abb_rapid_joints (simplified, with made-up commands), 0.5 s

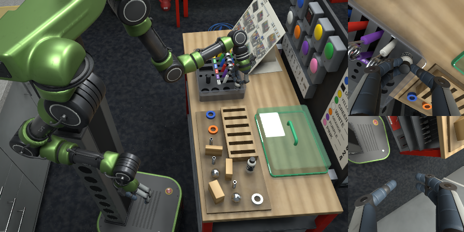R joints 3 -50 138 0 -108 0, 170 -224 957, 35 -2 -94, 94 -4 35, 40, tips 0 -29 145, 12 28 146, -12 28 146. L joints 38 14 87 36 -95 102, 486 474 955, -6 5 -100, 71 -70 -7, 14, tips 0 16 144, 12 -15 147, -12 -15 146. Torso joints 768. Base. Camera 468 -673 2077, -18 60 -78, 98 21 -6
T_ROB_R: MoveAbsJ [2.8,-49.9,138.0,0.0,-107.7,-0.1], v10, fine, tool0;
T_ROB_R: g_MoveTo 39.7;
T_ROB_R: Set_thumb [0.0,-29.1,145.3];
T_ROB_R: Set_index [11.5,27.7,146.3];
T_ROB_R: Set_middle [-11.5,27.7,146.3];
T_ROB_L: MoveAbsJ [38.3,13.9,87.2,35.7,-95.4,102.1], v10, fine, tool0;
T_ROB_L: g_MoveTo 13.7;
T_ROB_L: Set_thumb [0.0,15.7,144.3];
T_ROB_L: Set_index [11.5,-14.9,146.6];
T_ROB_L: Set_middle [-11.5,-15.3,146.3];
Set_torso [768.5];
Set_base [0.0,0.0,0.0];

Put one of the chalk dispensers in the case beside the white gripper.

T_ROB_R: g_MoveTo 39.8;
T_ROB_R: Set_thumb [0.0,-28.9,144.9];
T_ROB_R: Set_index [11.5,28.0,146.4];
T_ROB_R: Set_middle [-11.5,28.0,146.4];
T_ROB_L: MoveAbsJ [38.3,13.9,87.2,35.7,-95.3,102.1], v10, fine, tool0;
T_ROB_L: g_MoveTo 17.1;
T_ROB_L: Set_thumb [0.0,18.5,144.8];
T_ROB_L: Set_index [11.5,-16.9,146.6];
T_ROB_L: Set_middle [-11.5,-17.3,146.3];
Set_base [0.1,0.0,0.0];
